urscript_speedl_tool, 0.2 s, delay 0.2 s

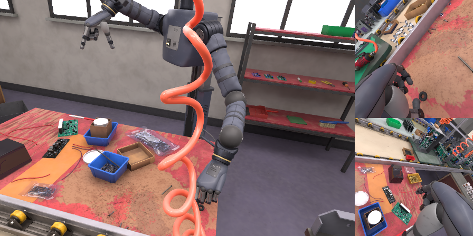R -312 149 882, 0 100 0, -85 0 -53, 72, tips 15 -12 123, 15 105 124, 6 44 75, -10 40 66, -22 39 60. L 124 528 477, 0 100 0, 58 0 82, 19, tips 17 -23 107, 17 -71 108, 6 -43 74, -10 -40 66, -22 -39 60. Camera 1330, 4 45 89, 100 -8 0

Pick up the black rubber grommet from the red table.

speedl(in_tool([0.000, 0.000, 0.000, 0.00, 0.00, 0.00]), a=5) # right
rq_move(65) # right
set_thumb([0.000, 0.000, 0.000]) # right
set_index([0.000, 0.000, 0.000]) # right
set_middle([0.000, 0.000, 0.000]) # right
set_ring([0.000, 0.000, 0.000]) # right
set_little([0.000, 0.000, 0.000]) # right
speedl(in_tool([-0.001, -0.001, 0.067, 0.00, 0.00, 0.00]), a=5) # left
rq_move(205) # left
set_thumb([0.000, 0.000, 0.000]) # left
set_index([0.000, 0.000, 0.000]) # left
set_middle([0.000, 0.000, 0.000]) # left
set_ring([0.000, 0.000, 0.000]) # left
set_little([0.000, 0.000, 0.000]) # left
